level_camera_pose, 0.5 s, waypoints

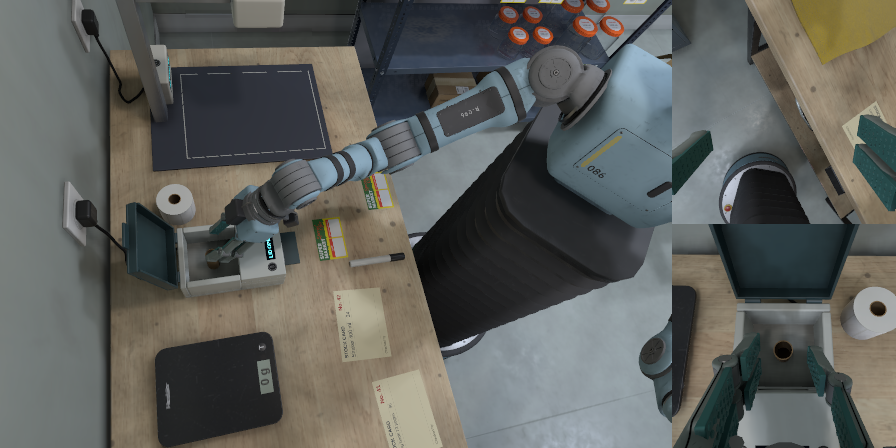R -83 769 301, -53 84 -11, -20 0 98, 44. L 529 729 -121, -29 94 -17, -93 -24 29, 120. Camera 1800, 16 90 41, 98 -17 0
R479692325447584489480500598044 L632682220471594483407476529120

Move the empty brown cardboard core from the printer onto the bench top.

R474710324447584489480500598044
